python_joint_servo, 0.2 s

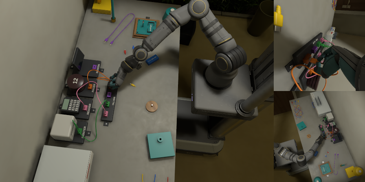R joints 50 63 64 106 -19 2 -113, 595 109 57, 77 0 -64, 0 100 0, 0, tips 14 32 89, 16 44 91, 5 37 56. Torso joints 542. Base. Camera 437 622 1047, 2 -44 -90, -99 -12 4
arm.servo_j([0.879, 1.105, 1.125, 1.842, -0.324, 0.031, -1.974])
arm.gripper.move(0.000)
arm.move_thumb(0.014, 0.032, 0.089)
arm.move_index(0.016, 0.044, 0.091)
arm.move_middle(0.005, 0.037, 0.056)
torso.move(0.542)
base.move(0.000, 0.000, 0.000)

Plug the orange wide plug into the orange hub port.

arm.servo_j([0.871, 1.126, 1.110, 1.836, -0.334, 0.024, -1.983])
arm.move_thumb(0.017, 0.048, 0.079)
arm.move_index(0.019, 0.028, 0.079)
arm.move_middle(0.005, 0.036, 0.054)
